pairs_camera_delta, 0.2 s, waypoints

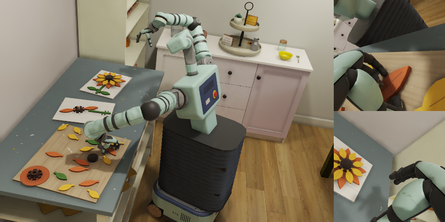R -142 -424 2171, -10 83 56, -86 -35 36, 81, tips 13 -10 103, 18 89 104, 3 90 105. L -277 206 1736, -9 82 56, -77 30 -56, 25, tips 13 -14 90, 13 -65 91, 5 -37 62. Base. Camera 1173, 10 -82 -56

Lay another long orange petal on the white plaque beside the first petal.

R: position x=+0 y=+0 z=+0 rotation rx=+0.1 ry=+0.0 rz=+0.1 thumb thumb_x=+0 thumb_y=+0 thumb_z=+0 | L: position x=+0 y=+2 z=+2 rotation rx=-0.1 ry=-0.3 rz=+0.2 grip=+1 thumb thumb_x=+0 thumb_y=+0 thumb_z=+0 index index_x=+0 index_y=+0 index_z=+0 middle middle_x=+0 middle_y=+0 middle_z=+0 | base forward=+1 left=-1 turn_left=+0.0
